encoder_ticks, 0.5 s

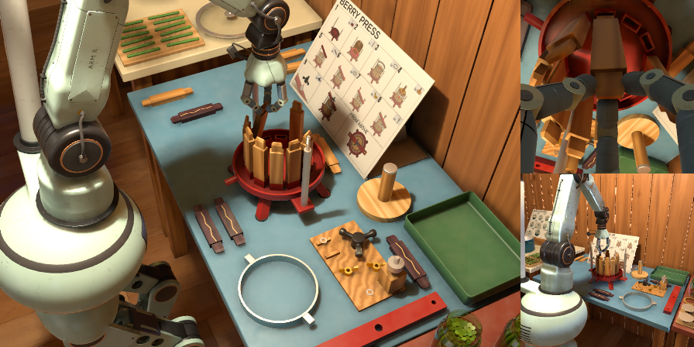R joints -5 8 116 -1 47 6, 394 34 227, 1 0 -100, 100 0 1, 15, tips 0 -18 146, 18 11 146, -6 4 142. Torso joints 253. Base. Camera -53 -915 1136, 28 62 -73, 91 -42 -1
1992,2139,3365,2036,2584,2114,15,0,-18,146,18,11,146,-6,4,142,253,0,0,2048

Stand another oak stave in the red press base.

1973,2134,3392,2030,2555,2153,0,0,-10,142,10,0,141,-6,4,142,253,0,0,2048
